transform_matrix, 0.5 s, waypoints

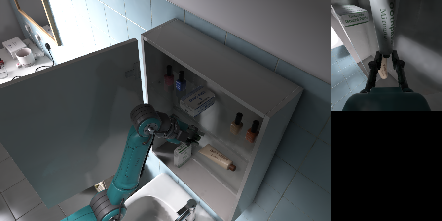R 1077 -158 1424, 68 -27 -69, 73 9 68, 26. Camera 607 -542 2203, 45 51 -73, 74 -67 -1
matrix: 0.119 0.727 0.676 1.077 0.960 0.090 -0.266 -0.158 -0.254 0.681 -0.687 1.424; gripper: 0.026

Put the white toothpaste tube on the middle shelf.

matrix: 0.150 0.644 0.750 1.054 0.948 0.121 -0.294 -0.154 -0.280 0.755 -0.592 1.441; gripper: 0.066
